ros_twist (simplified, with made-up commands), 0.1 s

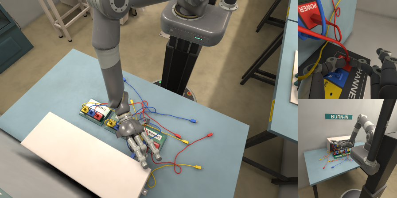R 690 75 127, 61 73 -31, -1 40 92, 6, tips 0 -16 158, 30 94 176, 0 13 160, -30 95 176. Base. Camera 778 136 839, -44 -20 -87, -43 90 1

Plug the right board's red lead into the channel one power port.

twist: {linear: {x: 0.023, y: -0.001, z: 0.000}, angular: {x: 0.00, y: 0.00, z: 0.00}}
gripper: {position: 0.000}
thumb: {thumb_x: 0.000, thumb_y: 0.000, thumb_z: 0.000}
index: {index_x: 0.000, index_y: 0.000, index_z: 0.000}
middle: {middle_x: 0.000, middle_y: -0.016, middle_z: -0.010}
ring: {ring_x: 0.000, ring_y: 0.000, ring_z: 0.000}
cmd_vel: {linear: {x: 0.000, y: 0.000}, angular: {z: 0.00}}
